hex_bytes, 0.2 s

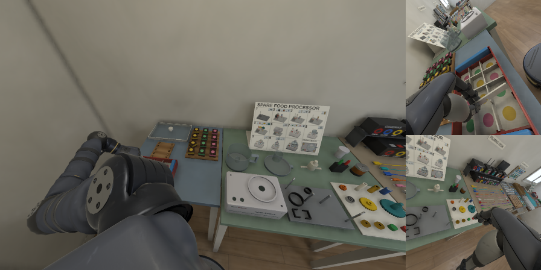R 489 307 78, 0 100 0, 81 0 59, 96, tips 15 -12 123, 21 106 124, 4 106 125, -13 107 122, -28 104 102. L -344 595 424, 8 100 0, -100 8 -3, 0, tips 15 -40 124, 23 -53 125, 6 -53 125, -10 -43 56, -22 -41 51. Base. Head 54 41. Camera 659, 0 66 75, 100 0 0

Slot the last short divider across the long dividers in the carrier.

80080080080080080000080080080080080080080080080080080080080080080080380782C8017F28AEFFF800800800800800800800800800800800800800800800800800800800800
